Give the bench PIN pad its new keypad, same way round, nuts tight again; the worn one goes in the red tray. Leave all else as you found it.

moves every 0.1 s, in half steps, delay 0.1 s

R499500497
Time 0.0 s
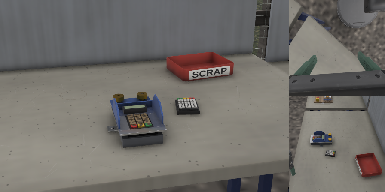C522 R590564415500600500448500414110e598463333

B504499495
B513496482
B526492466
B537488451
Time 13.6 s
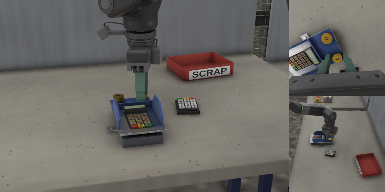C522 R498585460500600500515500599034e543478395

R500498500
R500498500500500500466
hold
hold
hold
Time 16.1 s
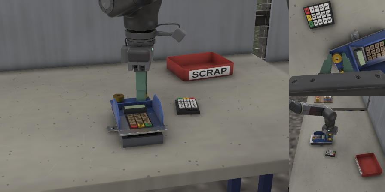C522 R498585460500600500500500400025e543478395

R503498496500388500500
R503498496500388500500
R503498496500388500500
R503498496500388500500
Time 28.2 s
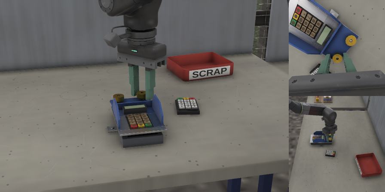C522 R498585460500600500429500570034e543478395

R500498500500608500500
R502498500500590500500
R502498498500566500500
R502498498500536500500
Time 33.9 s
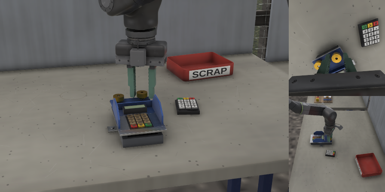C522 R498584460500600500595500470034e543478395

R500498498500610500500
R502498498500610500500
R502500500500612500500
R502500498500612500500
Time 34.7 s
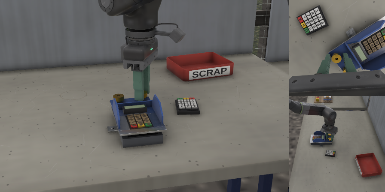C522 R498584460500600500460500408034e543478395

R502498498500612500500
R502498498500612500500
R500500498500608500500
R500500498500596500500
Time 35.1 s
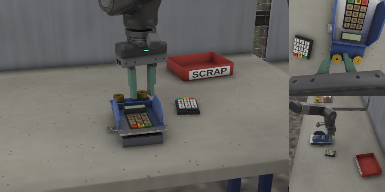C522 R498584460500600500409500459034e543478395

R500498498500576500500
R502498498500544500500
hold
hold
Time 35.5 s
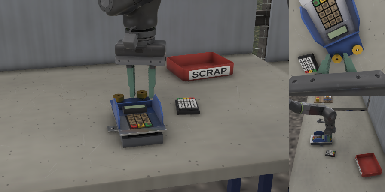C522 R498584460500600500401501515034e543478395

hold
R502498500502500500466
hold
hold
hold
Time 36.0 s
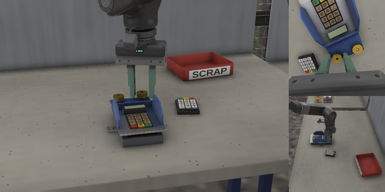C522 R498584460500600500401500515033e543478395

hold
hold
R502498498498482500500
R502498498498448500500
R502498498500418500500
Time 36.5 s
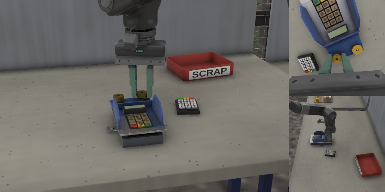C522 R498584460500600500400500509025e543478395

R502500498500402500500
R502500498500394500500
R502500498500392500500
R502500498500392500500
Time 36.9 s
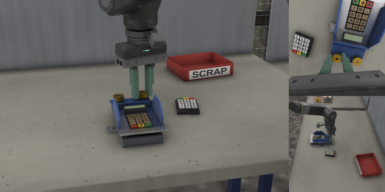C522 R498584460500600500418500443025e543478395

R500500498500390500500
R500500498500390500500
R500500498500392500500
R500500498500392500500
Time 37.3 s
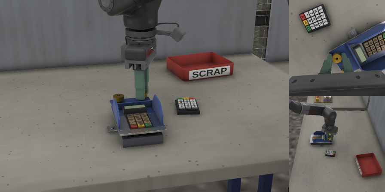C522 R498584460500600500476500403025e543478395

R500500498500390500500
R500498498500390500500
R502498498500392500500
R502496498500392500500
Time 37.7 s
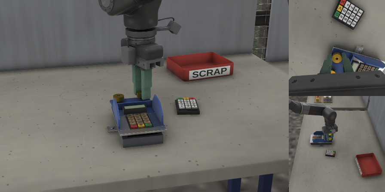C522 R498584460500600500563500423025e543478395

R502494498500392500500
R500494498500392500500
R500494498500390500500
R500496498500396500500
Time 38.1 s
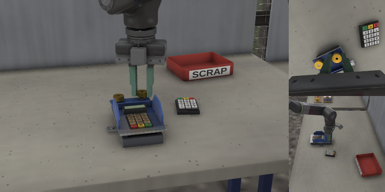C522 R498584460500600500600500493025e543477395

R502496498500408500500
R502496498500434500500
R502496498500468500500
hold
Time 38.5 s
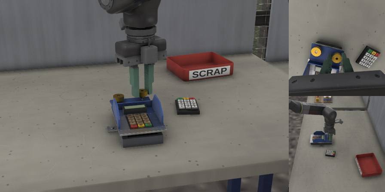C522 R498583460500600500582500557025e543477395

hold
R502482498500502500500
R500468500500508500500
R499466506500542500500
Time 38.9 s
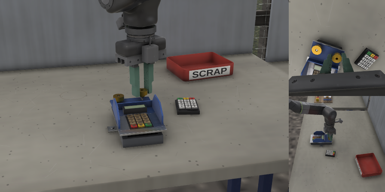C522 R498583460500600500580500560025e544477394

R496474512500580500500
R494486515500602500500
R493494517500608500500
R493498517500610500500
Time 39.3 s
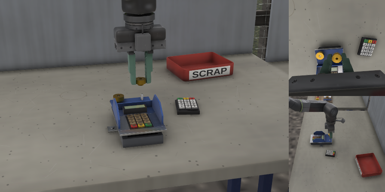C522 R497576463500600500599500512025e544477395

R495498517500612500500
R495498517502612500500
R493500517502612500500
R493500517500614500500
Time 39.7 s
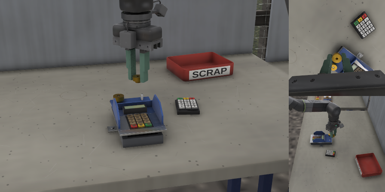C522 R495576467500600500575500434025e543479397

R495500517500614500500
R495504517500612500500
R495508517500612500500
R493520517500610500500
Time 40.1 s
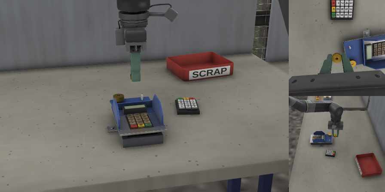C522 R494577470500600500510500400025e541481400

R494536515500602500500
R497558508502564500500
R502572502502522502500
R502558498500504502500
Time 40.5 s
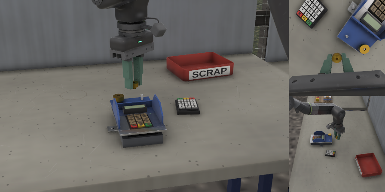C522 R492585474500600500436500423025e537485405

R502534498
R500512498
R500502498
hold
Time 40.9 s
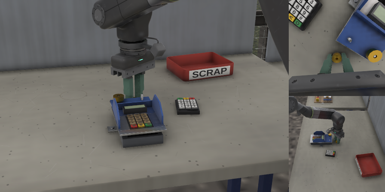C522 R492594474500600500434500425025e535488407

hold
R502498498500500500513
hold
hold
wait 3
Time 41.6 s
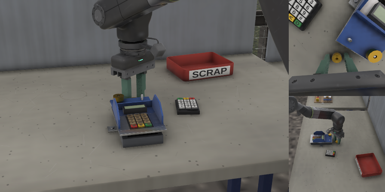C522 R492594474500600500434500425038e535488407

R500488498
R500466498
R501442496500512500500
R499424494500530500500
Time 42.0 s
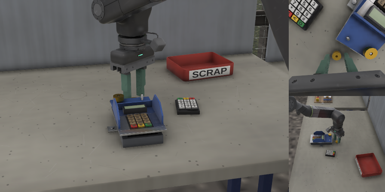C522 R492589474500600500434500425038e536487406

R496432487500558500500
R491456482500588500500
R489478478500606500500
R492488476500612500500
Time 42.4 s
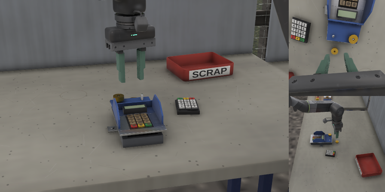C522 R491578472500600500409500459038e539482401

R492494476500612500500
R490498476500612500500
R490498476500612500500
R492498476500612500500
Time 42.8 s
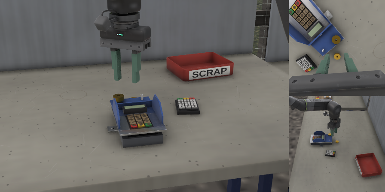C522 R489577467500600500409500541038e539481398

R492498476500612500500
R492498476500612500500
R489500478500612500500
R489504478500612502500
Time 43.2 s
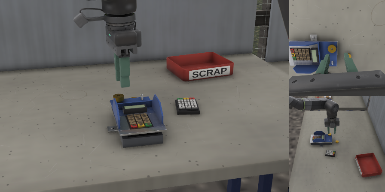C522 R486576461501600500481500598038e539480395

R491516478500598502500
R497534483500574500500
R497540491500546500500
R499532496500520500500
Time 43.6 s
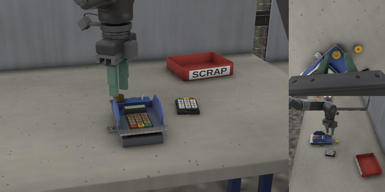C522 R484582458500600500544500590038e537480394

R502516498
hold
R502500498
hold
hold
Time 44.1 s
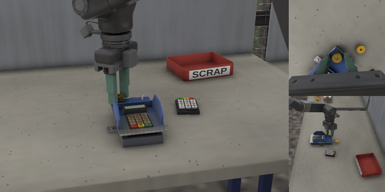C522 R484585457500600500548500588038e536481395

R502498500500500500462
hold
hold
hold
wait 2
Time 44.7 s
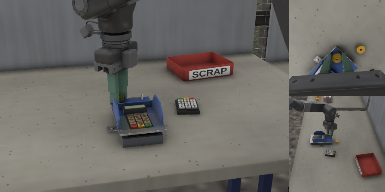C522 R484585457500600500548500588025e536481395

R502498498500486500500
R500498498500462500500
R500498498500434500500
R500498498500408500500
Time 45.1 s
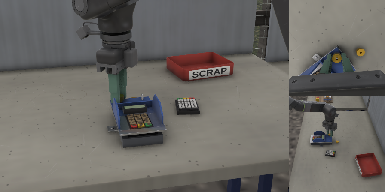C522 R484585457500600500530500595025e536481395

R502498498500394500500
R502498498500390500500
R502498498500390500500
R500498498500388500500
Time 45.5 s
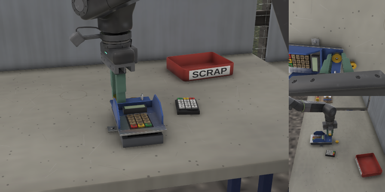C522 R484585457500600500463500593025e536481395

R500498498500388500500
R502498498500388500500
R502500498500388500500
R502500498500388500500
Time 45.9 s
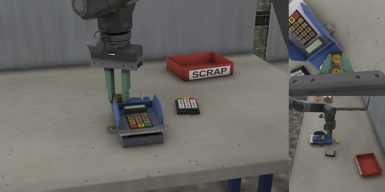C522 R484585458500600500403500524025e536481395

R503500496500388500500
R503500496500390500500
R503500496498390500500
R503500496498388500500
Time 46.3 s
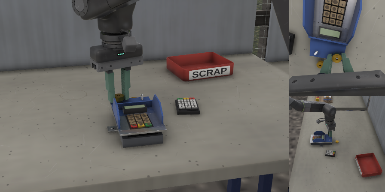C522 R484585458500600501412500452025e536481395

R502500498500388500500
R502500498500388500500
R502500498500388500500
R502500498500388500500
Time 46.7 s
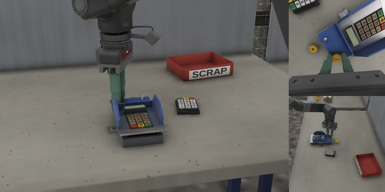C522 R484585457500600500488500401025e536481395

R502500498500388500500
R502500498500388500500
R502500498500388500500
R502500498500388500500
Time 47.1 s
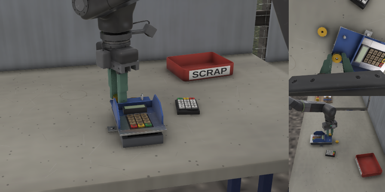C522 R484585457500600500566500425025e536481395

R502500498500390500500
R502500498500390500500
R502500498500388500500
R502500498500390500500
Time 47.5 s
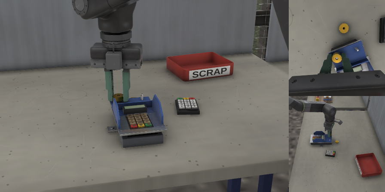C522 R484585457500600500600500500025e536481395

R502500498500402500500
R502500498500420500500
R502500498500448500500
R502500498500478500500
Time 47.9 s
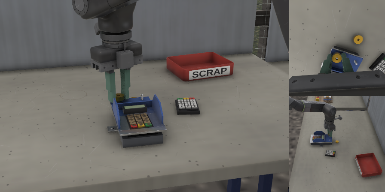C522 R484585457500600500579500562025e536481395

hold
hold
R502500498500500500510
hold
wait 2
